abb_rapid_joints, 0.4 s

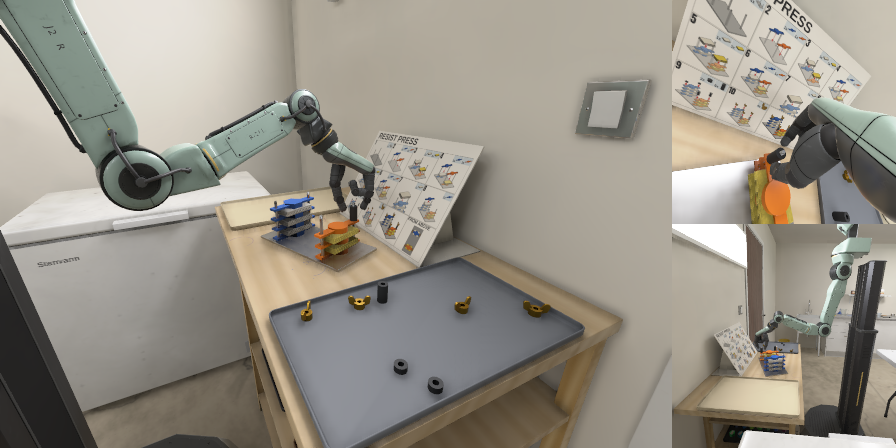R joints -14 7 105 -17 -79 27, 609 87 118, 0 0 -100, 97 -26 0, 19, tips 19 30 148, 20 83 150, 8 52 87, -13 49 78. Torso joints 791. Base. Camera 247 -593 373, 39 84 -37, 90 -42 -2
MoveAbsJ [-13.8,6.9,105.0,-17.1,-78.8,27.0], vmax, fine, tool0;
g_MoveTo 18.5;
Set_thumb [19.4,29.7,148.4];
Set_index [20.3,82.8,149.7];
Set_middle [8.4,51.8,86.6];
Set_ring [-13.4,48.9,78.4];
Set_torso [791.0];
Set_base [0.0,0.0,0.0];

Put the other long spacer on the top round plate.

MoveAbsJ [-3.8,4.1,113.7,-11.1,-82.4,16.6], vmax, fine, tool0;
g_MoveTo 19.0;
Set_thumb [19.5,29.5,148.4];
Set_index [20.3,82.7,149.5];
Set_middle [7.4,52.5,89.5];
Set_ring [-13.4,48.8,79.1];
Set_base [0.1,0.0,0.0];
